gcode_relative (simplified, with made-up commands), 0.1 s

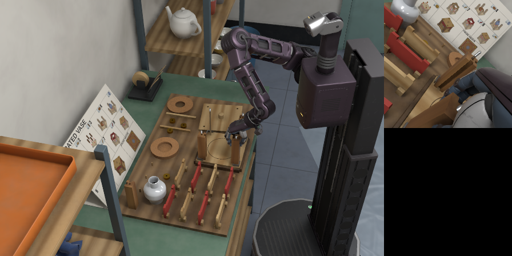R 367 21 150, 1 2 -100, 93 -37 0, 23, tips 13 22 104, 19 58 105, 4 58 105, -9 36 47, -18 35 42. Base. Camera 649 1368 1468, -6 -74 -67, -99 12 -4

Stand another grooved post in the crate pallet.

G91 G1 X0.9 Y-2.1 Z0.9 A0.0 B0.0 C-0.5 S8.5
M100 (thumb) -0.8 -2.9 2.0
M100 (index) 0.1 1.0 1.0
M100 (middle) 0.1 1.7 1.0
